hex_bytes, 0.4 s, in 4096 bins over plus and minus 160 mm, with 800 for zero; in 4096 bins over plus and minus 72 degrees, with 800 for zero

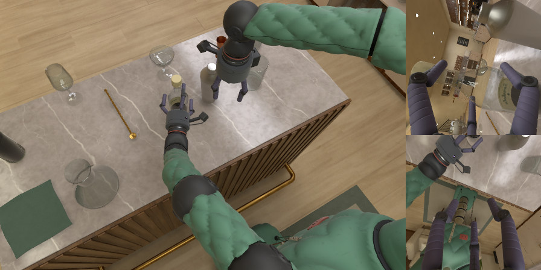R 93 645 435, 0 100 0, 11 0 99, 63. L -53 854 565, 2 0 100, 70 71 -2, 102. Camera 1047, 3 91 42, 100 -4 0

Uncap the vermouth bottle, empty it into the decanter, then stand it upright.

7FF80180080080080062178686C884800800800000
